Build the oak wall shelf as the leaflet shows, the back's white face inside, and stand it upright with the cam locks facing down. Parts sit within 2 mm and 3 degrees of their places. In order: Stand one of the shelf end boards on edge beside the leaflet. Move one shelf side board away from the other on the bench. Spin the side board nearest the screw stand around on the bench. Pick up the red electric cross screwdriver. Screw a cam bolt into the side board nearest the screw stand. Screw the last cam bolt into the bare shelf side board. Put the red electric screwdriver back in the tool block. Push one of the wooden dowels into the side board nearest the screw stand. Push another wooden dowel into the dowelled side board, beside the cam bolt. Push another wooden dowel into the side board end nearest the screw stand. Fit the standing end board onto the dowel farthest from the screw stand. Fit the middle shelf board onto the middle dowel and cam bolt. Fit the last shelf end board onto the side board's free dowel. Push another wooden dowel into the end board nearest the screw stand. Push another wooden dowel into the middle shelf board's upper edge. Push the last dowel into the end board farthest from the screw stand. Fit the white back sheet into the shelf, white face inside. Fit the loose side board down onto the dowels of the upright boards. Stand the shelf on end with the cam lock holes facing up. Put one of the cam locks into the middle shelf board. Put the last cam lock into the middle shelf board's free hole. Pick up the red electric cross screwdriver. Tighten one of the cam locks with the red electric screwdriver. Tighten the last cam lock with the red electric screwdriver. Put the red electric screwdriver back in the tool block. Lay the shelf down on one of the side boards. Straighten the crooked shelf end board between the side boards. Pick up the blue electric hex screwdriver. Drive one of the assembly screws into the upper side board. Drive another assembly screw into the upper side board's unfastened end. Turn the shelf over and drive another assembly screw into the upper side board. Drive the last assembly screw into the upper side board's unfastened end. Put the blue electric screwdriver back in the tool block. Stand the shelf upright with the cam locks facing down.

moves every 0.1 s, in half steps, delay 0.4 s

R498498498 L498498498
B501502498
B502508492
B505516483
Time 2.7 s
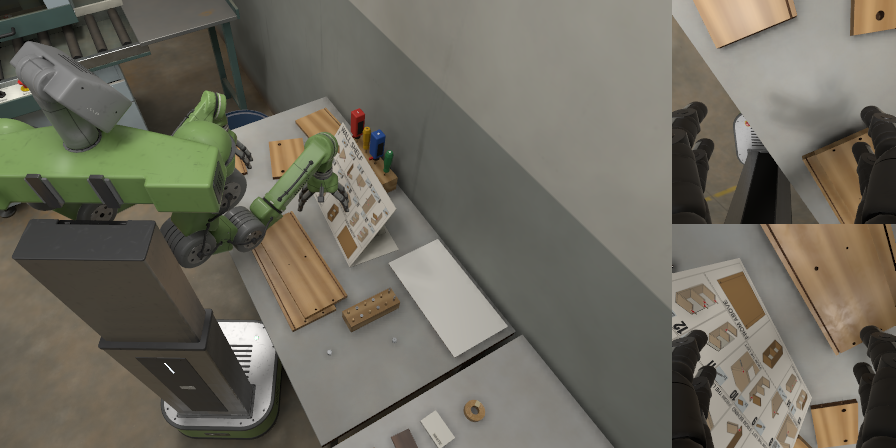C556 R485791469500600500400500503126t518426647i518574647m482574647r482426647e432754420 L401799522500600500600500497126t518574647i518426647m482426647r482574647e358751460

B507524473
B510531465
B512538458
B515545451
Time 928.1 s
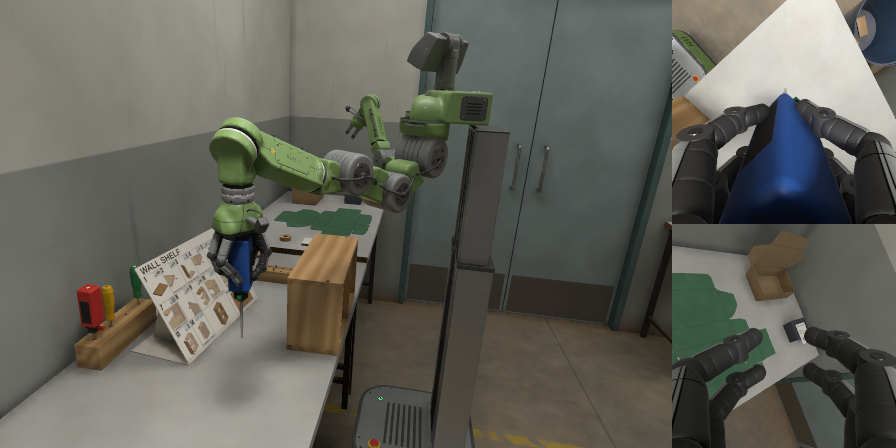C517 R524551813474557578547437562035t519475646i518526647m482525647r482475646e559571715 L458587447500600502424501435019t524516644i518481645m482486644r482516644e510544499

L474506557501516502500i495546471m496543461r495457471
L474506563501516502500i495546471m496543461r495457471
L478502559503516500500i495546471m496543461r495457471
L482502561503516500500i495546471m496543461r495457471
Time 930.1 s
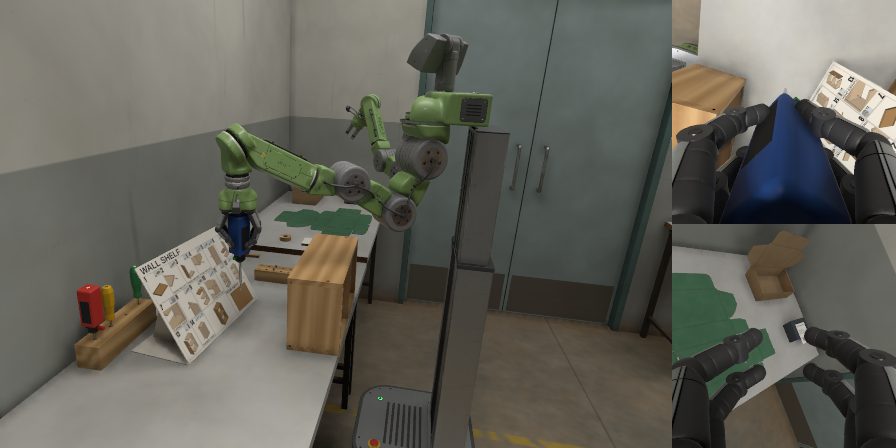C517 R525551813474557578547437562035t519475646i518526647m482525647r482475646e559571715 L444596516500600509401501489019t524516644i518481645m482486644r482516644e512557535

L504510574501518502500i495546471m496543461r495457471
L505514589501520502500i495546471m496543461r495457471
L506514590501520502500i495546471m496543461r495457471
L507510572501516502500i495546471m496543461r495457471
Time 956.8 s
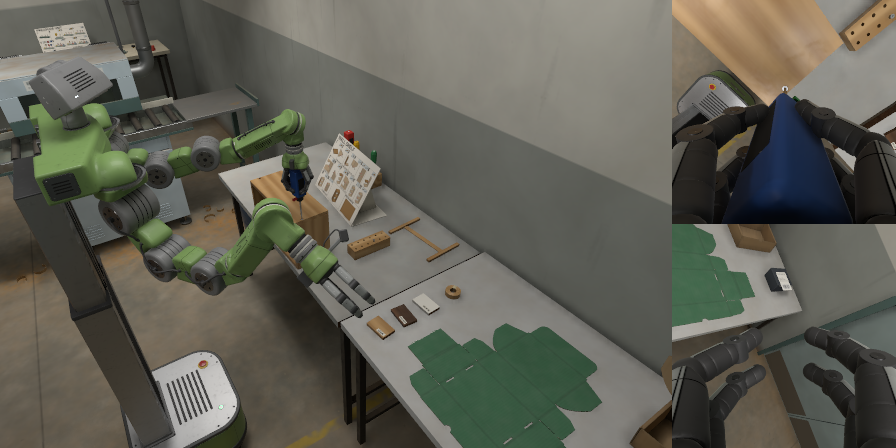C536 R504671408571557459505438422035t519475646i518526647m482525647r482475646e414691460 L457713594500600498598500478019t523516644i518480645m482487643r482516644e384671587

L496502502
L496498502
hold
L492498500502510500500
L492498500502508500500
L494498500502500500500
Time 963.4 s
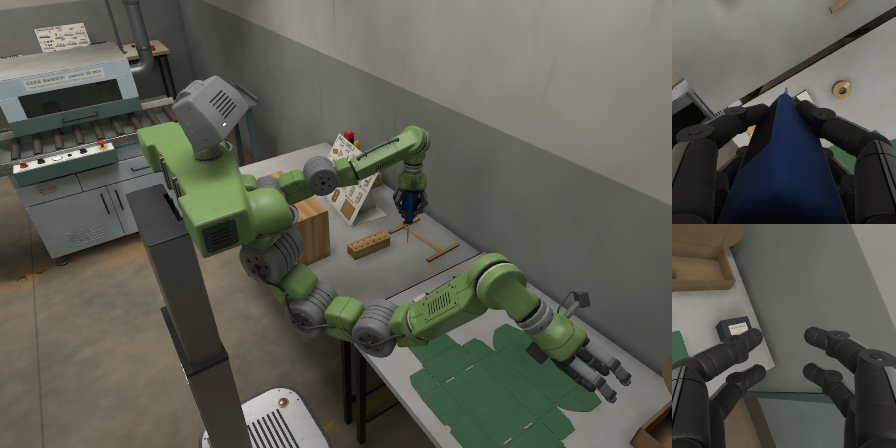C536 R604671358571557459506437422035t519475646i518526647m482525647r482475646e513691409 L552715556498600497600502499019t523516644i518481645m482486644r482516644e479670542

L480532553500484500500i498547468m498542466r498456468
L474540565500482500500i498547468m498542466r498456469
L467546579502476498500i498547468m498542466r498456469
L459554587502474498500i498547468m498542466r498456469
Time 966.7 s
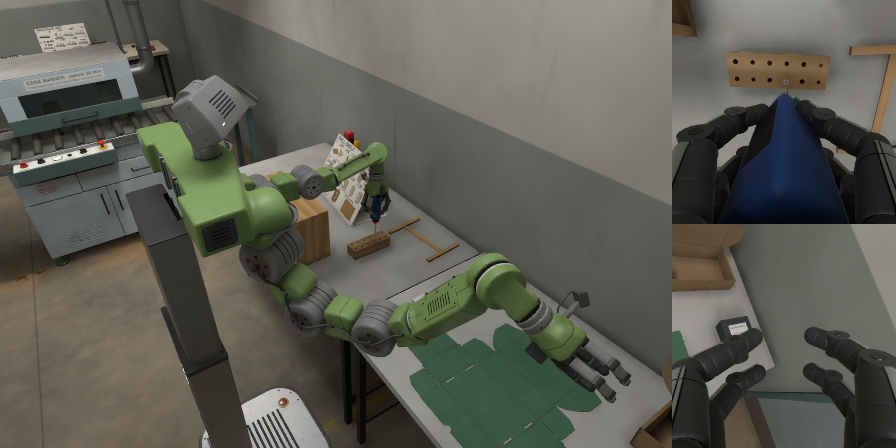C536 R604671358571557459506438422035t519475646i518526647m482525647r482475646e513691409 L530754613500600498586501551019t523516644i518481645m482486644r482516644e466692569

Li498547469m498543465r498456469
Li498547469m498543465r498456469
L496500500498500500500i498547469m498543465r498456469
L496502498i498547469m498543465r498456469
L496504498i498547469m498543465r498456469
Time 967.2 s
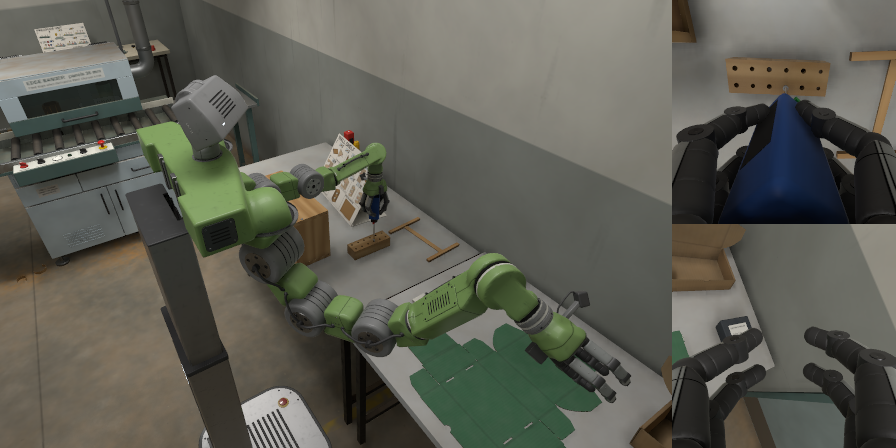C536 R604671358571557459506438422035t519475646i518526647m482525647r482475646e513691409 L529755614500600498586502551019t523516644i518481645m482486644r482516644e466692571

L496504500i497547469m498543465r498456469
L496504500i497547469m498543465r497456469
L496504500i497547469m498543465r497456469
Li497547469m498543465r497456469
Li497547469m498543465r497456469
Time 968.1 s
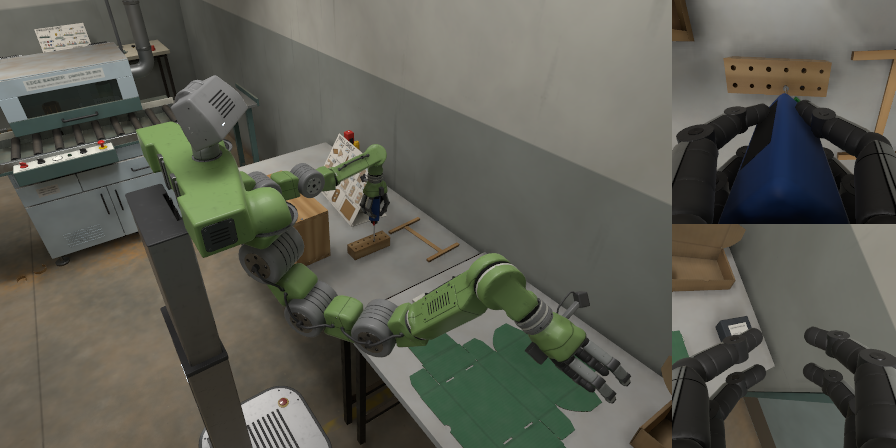C536 R604671358571557459506438422035t519475646i518526647m482525647r482475646e513691409 L529757614500600497586502551019t523516644i518481645m482486644r482516644e466691571

Li497547469m498543465r497456469
Li497547469m498543465r497456469
L496498498i497547469m497543465r497456469
L494482498i497547469m497543465r497456469
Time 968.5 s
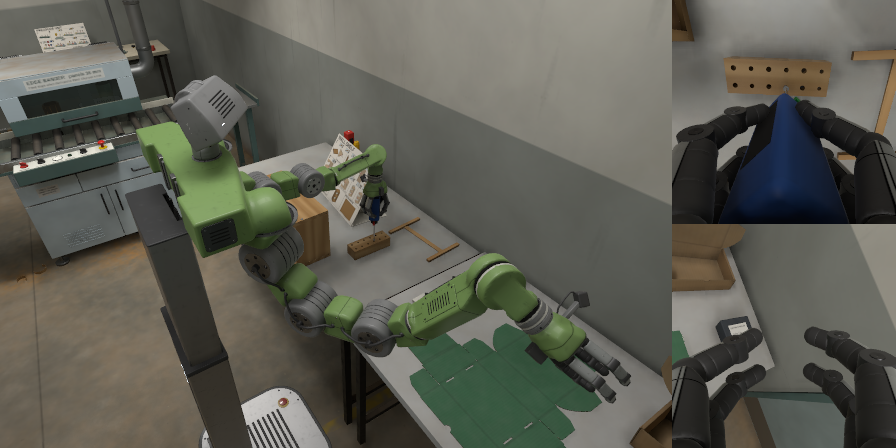C536 R604671358571557459506438422035t519475646i518526647m482525647r482475646e513691409 L529757614500600497586502551019t523516644i518481645m482486644r482516644e466691571

L496460500500502500500i497547468m497543464r497456469
L498442500i497547468m497543464r497456469
L496440498500500500500i497547468m497543464r497456469
L492442500i497547468m497543464r497456469
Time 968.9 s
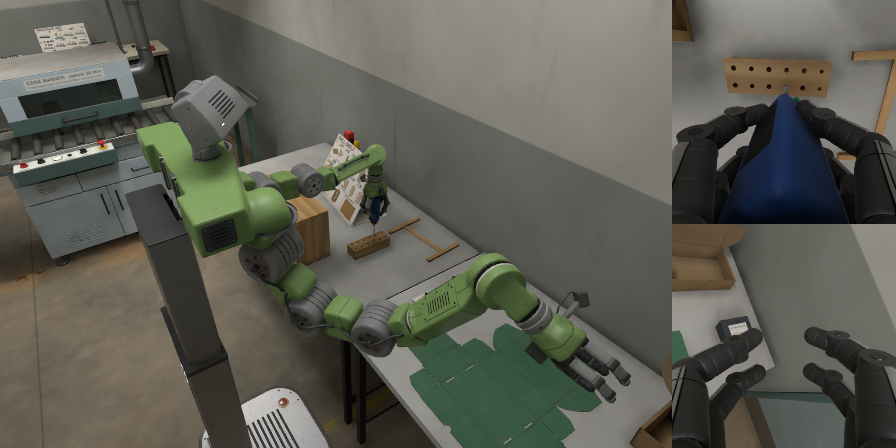C536 R604671358571557459506438422035t519475646i518526647m482525647r482475646e513691409 L529757614499600497586502551019t523516644i518481645m482486644r482516644e466691571

L488444504500498500500i497547468m497543464r497456469e500480504
L471452515502494498500i497547468m497543464r497456469e490498506
L451458526504486498500i497547468m497543464r497456469
L433454538506478496500i497547468m497543464r497456469
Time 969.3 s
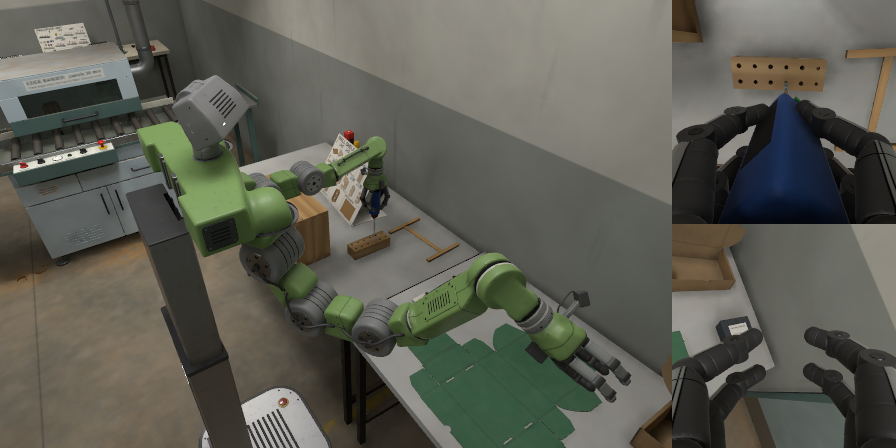C536 R604671358571557459506438422035t519475646i518526647m482525647r482475646e513691409 L529748614499600497586502550019t523516644i518481645m482486644r482516644e466688571

L421448543508472494500i497547468m497543464r497456469
L425448540510472492500i497547468m497543464r497456469
L437454532510474494500i497547468m497543464r497456469
L449462526506478496500i497547468m497543464r497456469
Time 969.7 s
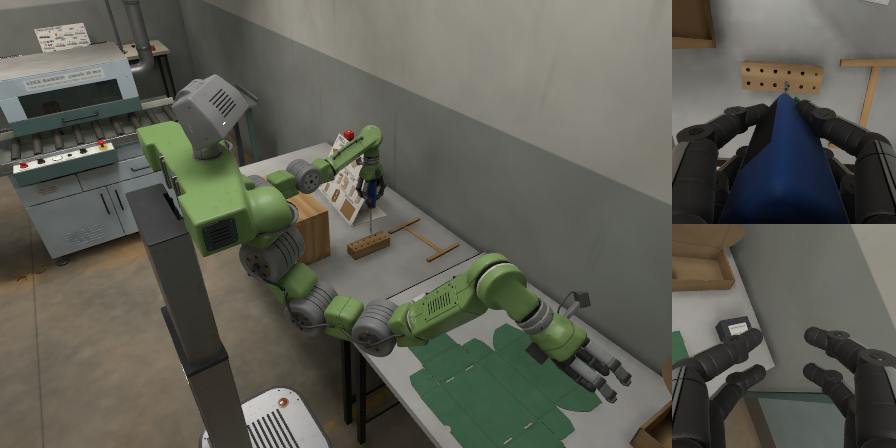C536 R605671358571557459506438422035t519475646i518526647m482525647r482475646e513691409 L524737617500600499584500555019t523516644i518481645m482486644r482516644e463688572

L457466525506482496500i497547469m497543464r497456469
L455464525508480494500i497547469m497543464r497456469
L447458528508476490500i497547469m497543464r497456469
L449460524506478492500i497547469m497543464r497456469
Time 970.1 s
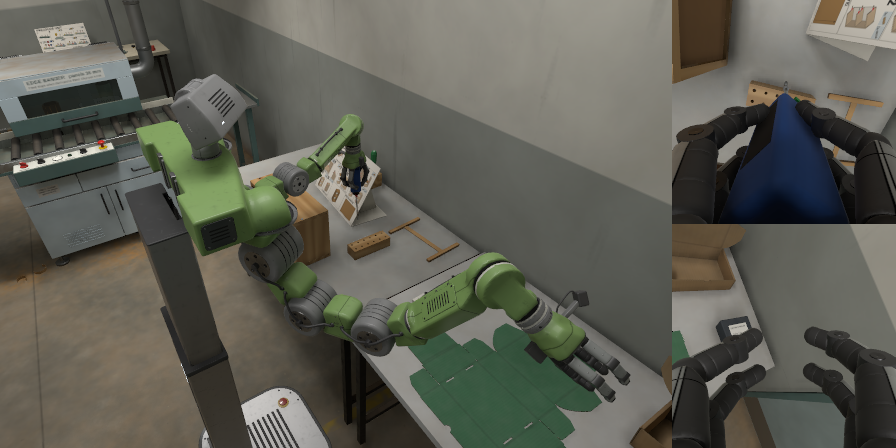C536 R604671358571557459506438422035t519475646i518526647m482525647r482475646e513691409 L509728625505600507571492570019t523516644i518481645m482486644r482516644e453690572

L457468521506482494500i497547469m497543464r497456469
L455466523506480492500i497547469m497543464r497456469
L447458528508476490500i497547469m497543464r497456469
L447458528508478492500i497547469m497543464r497456469
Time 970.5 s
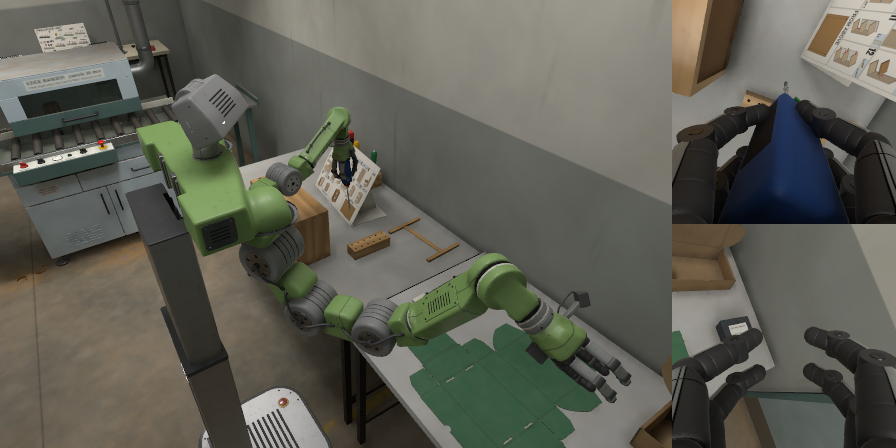C536 R605671358571558459506438422035t519475646i518526647m482525647r482475646e513691409 L500720631509599513559484580019t523516644i518481645m482486644r482516644e446690572

L455466523506482492500t497469482i497547469m497543464r497456469
L455468523504480492500i497547469m497543464r497456470
L451466524504478490500i497547469m497543464r497456470
L441460530504474488500t496469482i497547469m497543464r497456469
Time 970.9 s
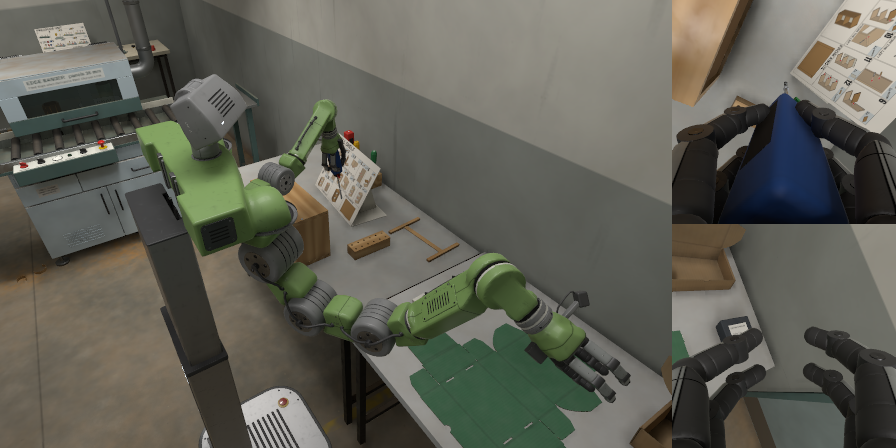C536 R604671358571557459506438422035t519475646i518526647m482525647r482475646e513691409 L490712637512597520544477587019t523516644i518481645m482486644r482516644e440689572

L431454536504468486500i497547469m497543464r497456469
L425454540504468486500i497547469m497543464r497456469
L423458539502470488500i497547469m497543464r497456469
L437468534498476492500i497547469m497543464r497456469
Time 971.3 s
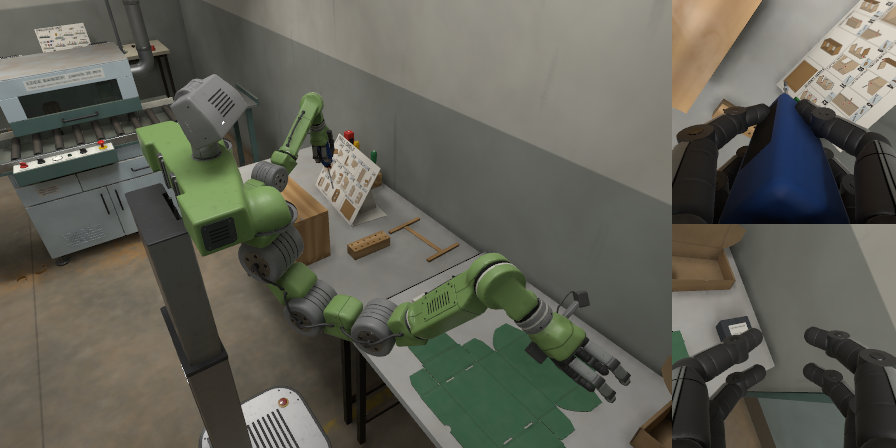C536 R604671358571557459506438422035t519475646i518526647m482525647r482475646e513691409 L481706642515595526529471591019t523516644i518481645m482486644r482516644e435688573

L453480526496482494500i497547469m497543464r497456469
L449484526494482494500i497547469m497543464r497456469
L437484534492478494500i497547469m497543464r497456469
L437484532492478496500i497547469m497543464r497456469
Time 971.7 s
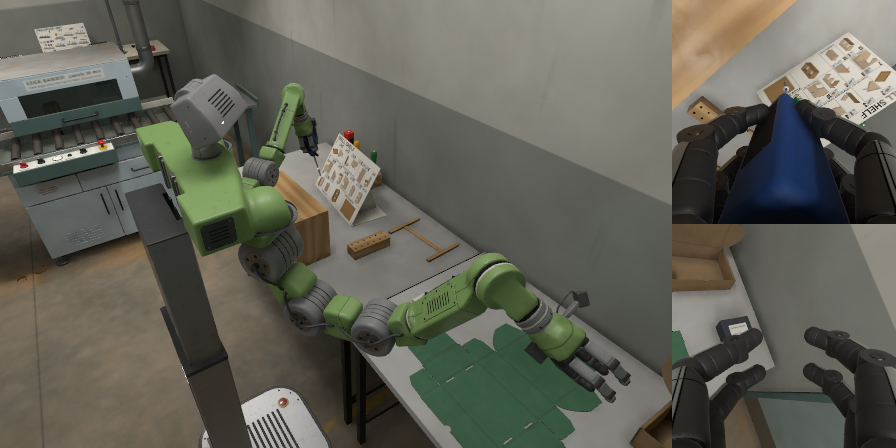C536 R604671358571557459506438422035t519475646i518526647m482525647r482475646e513691409 L466696651518593532504466594019t523516644i518481645m482486644r482516644e428684575

L445488528492482498500i497547469m497543463r497456469
L443492530490484500500i497547469m497543463r497456469
L437494534488482500500i497547469m497543463r497456469
L425498542482478499500i497547469m497543464r497456469
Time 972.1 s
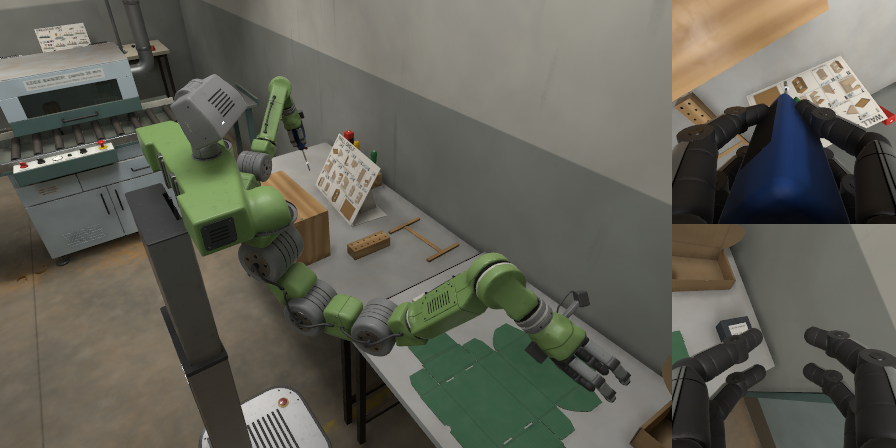C536 R604671358571557459506438422035t519475646i518526647m482525647r482475646e513691409 L455693657517594531489471595019t523516644i518481645m482486644r482516644e422679579

L414502547478474501500i497547469m497543463r497456469
Re502502502 L414504547478476505500i497547469m497543463r497456469e472454557
L423506541482480505500i497546469m497543463r497456469
L441506532486484506500i497546469m497543463r497456469
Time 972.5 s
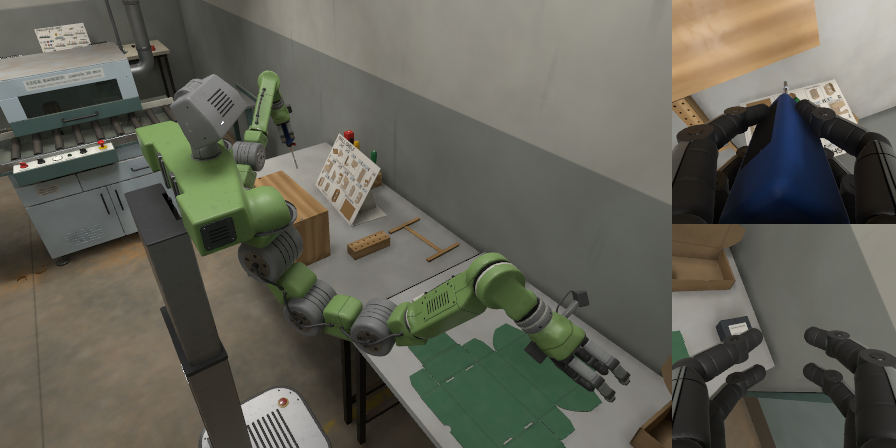C536 R604671358571557459506438422035t519475646i518526647m482525647r482475646e513691409 L442692664515596525475479595019t523516644i518481645m482486644r482516644e418672585

L455504523488488506500i497546469m497543463r497456469
L457504523488488508500i497546469m497543463r497456469
L453508524486486508500i497546469m497543463r497456469
Re502502502 L465504515490490506500i497546469m497543463r497456469e491482532
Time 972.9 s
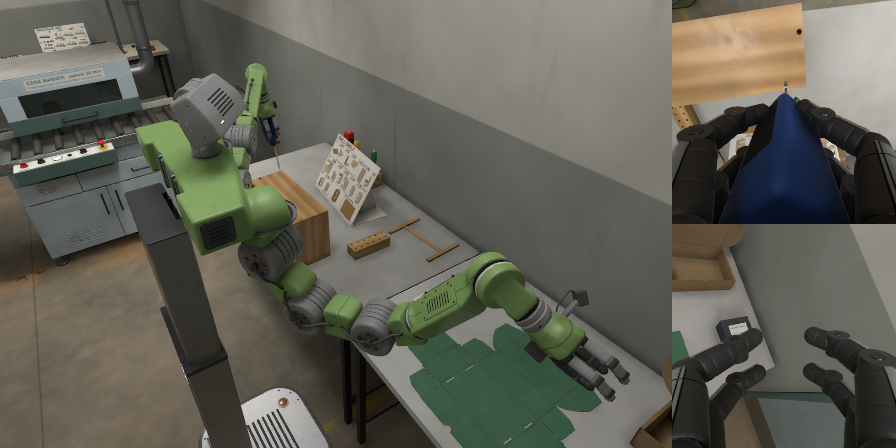C536 R604671359571557459506437422035t519475646i518526647m482525647r482475646e513691409 L425694674509599511460494591019t523516644i518481645m482486644r482516644e411662596

L486500504i497546469m497543463r497456469e498504512
Li497546469m497543463r497456469e502508502
Li497546469m497543463r497456469
Li497546469m497543463r497456469
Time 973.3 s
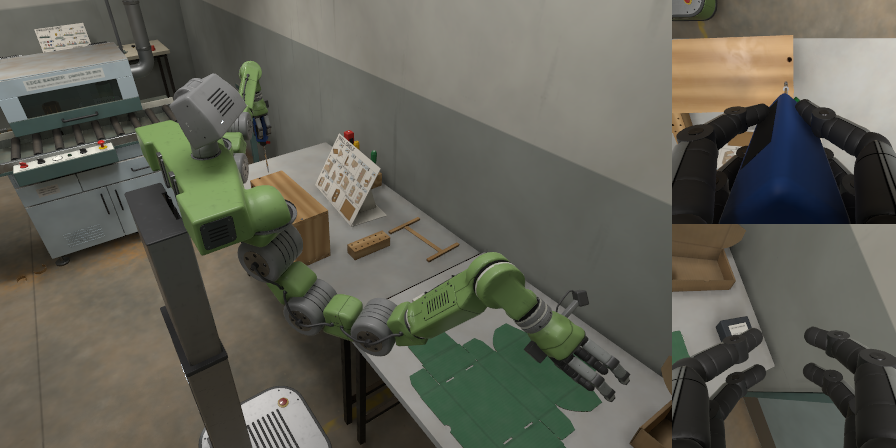C536 R604671358571557459506437422035t519475646i518526647m482525647r482475646e513691409 L415696679504600500451502587019t523516644i518481645m482486644r482516644e408653605

Li497546469m497543463r497456469
Li497546469m497543463r497456469
L500496494i497546469m497543463r497456469
Li497546469m497543463r497456469
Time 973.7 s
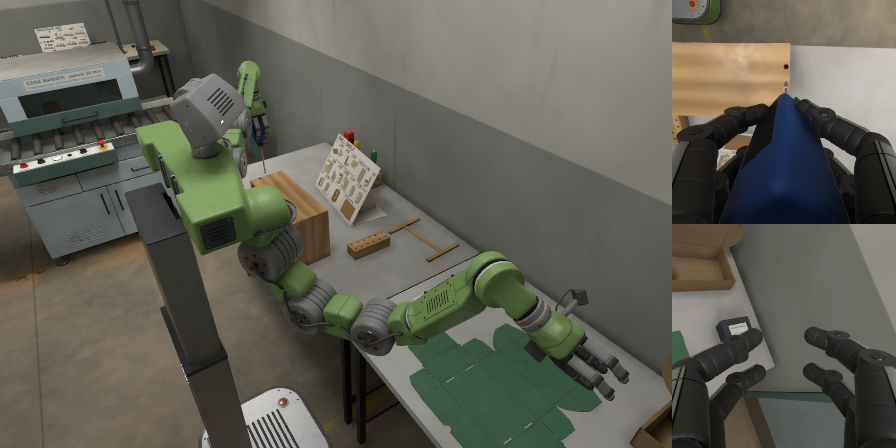C536 R604671359571557459506437422035t519475646i518526647m482525647r482475646e513691409 L413696680503600499449503586019t523516644i518481645m482486644r482516644e407654606

L500496494i497546469m497543463r497456469
Li497546469m497543463r497456469
Li497546469m497543463r497456469
L498496496i497546469m497543463r497456469
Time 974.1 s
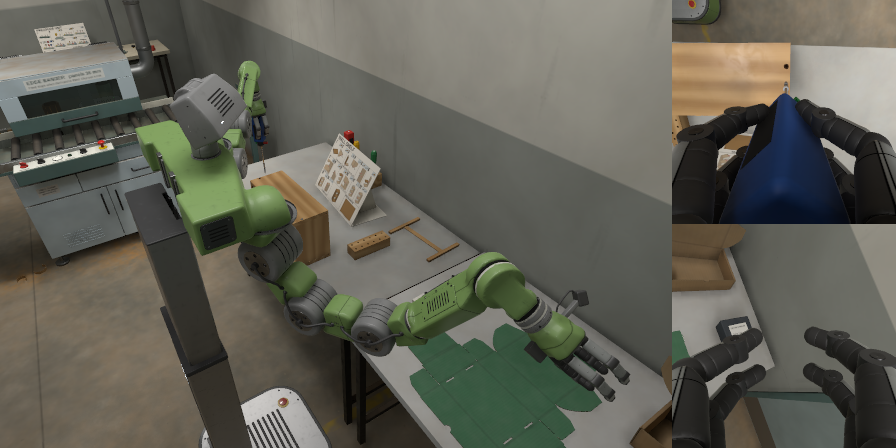C536 R604671359571557459506437422035t519475646i518526647m482525647r482475646e513691409 L413696680503600499450502586019t523516644i518481645m482486644r482516644e407654606

L490500492i497546469m497543463r497456469
L482504487i497546469m497543463r497456469
L478506485i497546469m497543463r497456469
L478504485i497546469m497543463r497456469
L479504483500500502500i497546469m497543463r497456469
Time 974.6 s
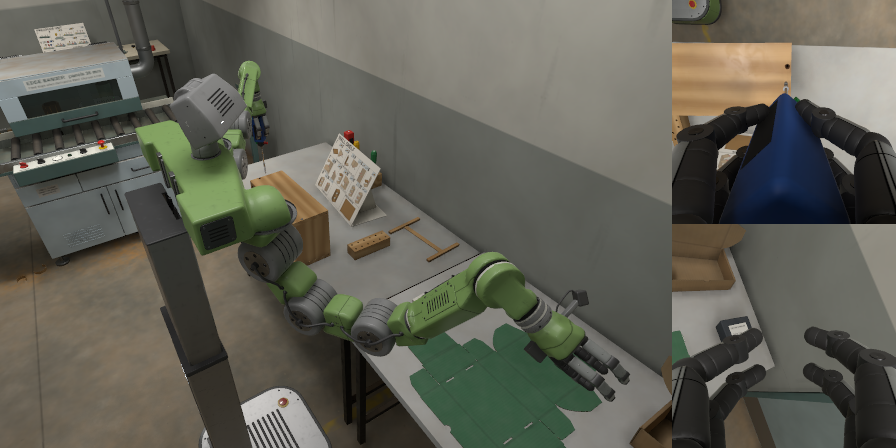C536 R604671359571557459506437422035t519475646i518526647m482525647r482475646e513691409 L414696680503600499450503586019t523516644i518481645m482486644r482516644e408654606

L482504485i497546469m497543463r497456469e494520492
L490502490i497546469m497543463r497456469
L496498496i497546469m497543463r497456469
Li497546469m497543463r497456469
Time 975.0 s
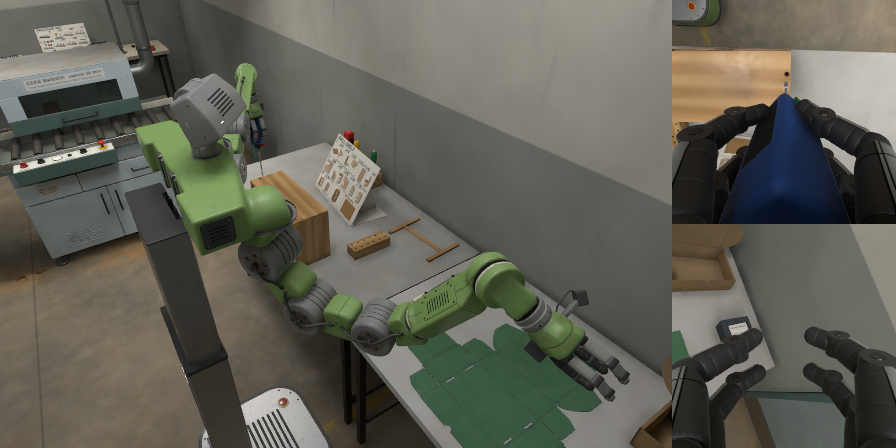C536 R604671359571557459506437422035t519475646i518526647m482525647r482475646e513691409 L410698677503600499450502586019t523516644i518481645m482486644r482516644e406657604

Li497546469m497543463r497456469
Li497546469m497543463r497456469
Li497546469m497543463r497456469
L496496496i497546469m497543463r497456469
